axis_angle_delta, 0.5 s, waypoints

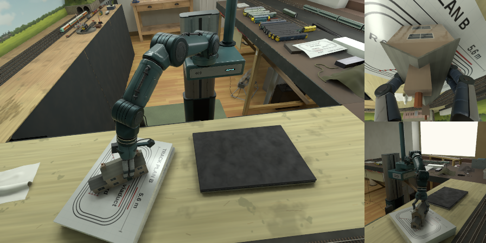R 569 -361 91, 11 -30 -95, 94 34 0, 58, tips 0 -38 123, 10 34 124, -10 34 124. Camera 918 -156 609, -72 1 -69, 9 99 -7

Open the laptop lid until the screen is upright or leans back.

position: 0.1 0.0 -0.1; rotation: 0.44 0.87 0.23 0.1; gripper: 10.6; thumb: 0.0 -2.5 0.0; index: 0.0 2.9 -0.1; middle: 0.0 2.9 -0.1
